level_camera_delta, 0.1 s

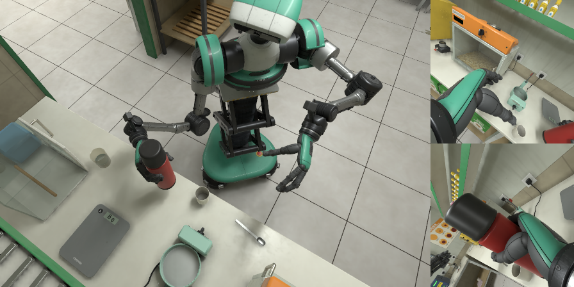R -173 779 347, 91 0 -42, -42 2 -91, 53, tips 15 8 124, 21 76 124, 4 74 125, -12 78 122, -28 89 108. L 169 682 298, -83 52 -22, -26 0 96, 96, tips 15 9 124, 21 -103 125, 4 -103 125, -13 -104 122, -28 -102 103. Camera 1022, 0 87 49, 100 0 0

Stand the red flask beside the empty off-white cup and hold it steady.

R546497485500483501485t501533496i500478495m501486495r500492499l500499500 L500500501t500500500i500500500m500500500r500500500
